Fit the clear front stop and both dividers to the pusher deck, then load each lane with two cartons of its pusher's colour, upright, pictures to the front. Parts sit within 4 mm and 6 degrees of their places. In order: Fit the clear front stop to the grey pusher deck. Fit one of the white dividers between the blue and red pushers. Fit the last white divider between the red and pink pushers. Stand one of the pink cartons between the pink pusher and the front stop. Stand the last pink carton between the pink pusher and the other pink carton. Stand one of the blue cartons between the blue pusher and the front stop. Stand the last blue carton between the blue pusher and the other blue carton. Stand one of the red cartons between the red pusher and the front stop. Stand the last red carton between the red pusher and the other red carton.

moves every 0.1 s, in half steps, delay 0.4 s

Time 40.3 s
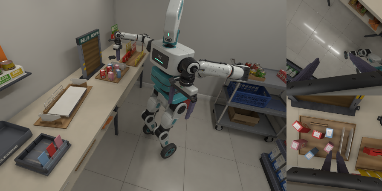C537 R443679640500600500527500596018e514624662 L557639405500600500448500585128e629587422

R496504509
R491512520
R482522536
R475532549
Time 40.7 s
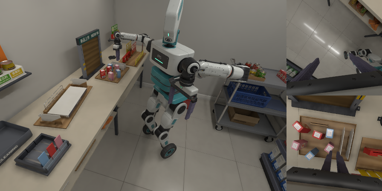C537 R443679640500600500527500596018e513624662 L557640405500600500448500585128e629587422

R477546549
R483558538e498508498
R490566520
R495568505
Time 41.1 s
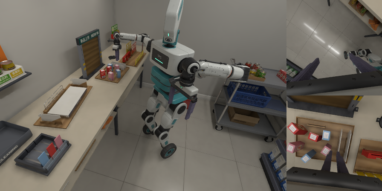C537 R440682646501600500527500596018e513624662 L557640405500600500448500585128e629587422

R500562500
R502550500
R500536500
R500524500
